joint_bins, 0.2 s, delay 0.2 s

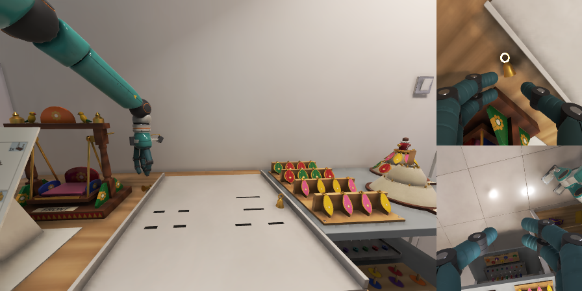R joints 4 146 -3 104 -35 71 56, 362 -407 328, 1 1 -100, -65 76 0, 29, tips 0 -24 145, 12 23 146, -12 23 147. L joints 105 96 -140 72 -49 58 -111, 340 647 80, -5 -5 -100, 7 -100 5, 28, tips 0 23 145, 12 -22 147, -12 -22 147. Torso joints 478. Base. Head 46 11. Camera 173 67 287, 68 70 -20, 72 -70 0

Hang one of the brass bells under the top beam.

127 128 128 128 128 128 128 60 128 128 128 128 128 128 128 128 128 121 125 129 126 133 124 131 56 128 128 128 128 128 128 128 128 128 128 128 128 128 128 128
